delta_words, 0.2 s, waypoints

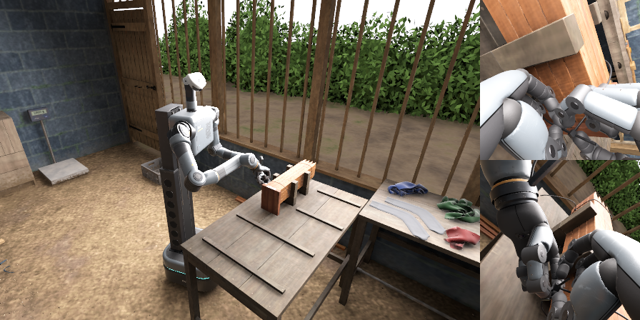R 148 876 1478, 18 98 -9, 73 -7 68, 7, tips 17 30 108, 25 63 109, 6 44 75, -13 40 66. L 142 895 1469, -28 -5 -96, -79 -55 26, 0, tips 15 -41 107, 24 -48 108, 6 -45 63, -14 -43 57. Base. Camera 1815, 0 44 90, 100 0 0

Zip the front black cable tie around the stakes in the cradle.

R up 1 close 1t500500500i500501500m500500500r500500500 L left 1 down 1 away 1 cw 1 tipright 1t503493497i499507495m500500500r500500499 B500500500
